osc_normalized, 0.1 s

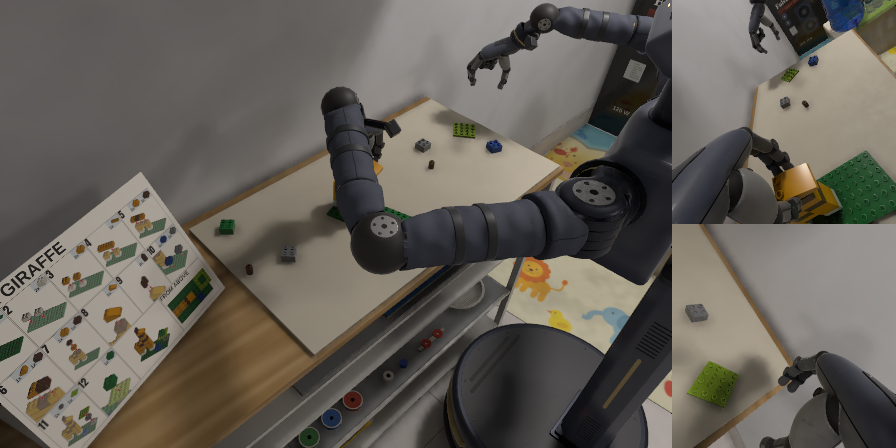R 569 -339 133, 1 0 -100, 91 42 0, 60, tips 15 9 124, 23 84 125, 6 84 125, -10 40 66, -22 39 59. L 531 215 169, 0 0 -100, -26 96 0, 26, tips 15 -26 124, 23 -66 126, 6 -67 125, -10 -43 56, -22 -42 51. Camera -72 937 889, 50 -51 -70, -71 -70 0

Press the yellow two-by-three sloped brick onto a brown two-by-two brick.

[0.000, 0.000, 0.000, 0.000, 0.000, 0.000, -0.26, 0.000, 0.000, 0.000, 0.000, 0.000, 0.000, 0.000, 0.000, 0.000, 0.000, 0.000, 0.000, 0.000, 0.000, 0.000, 0.005, 0.002, -0.013, 0.000, 0.000, 0.000, 0.78, 0.000, 0.000, 0.000, 0.000, 0.000, 0.000, 0.000, 0.000, 0.000, 0.000, 0.000, 0.000, 0.000, 0.000, 0.000]
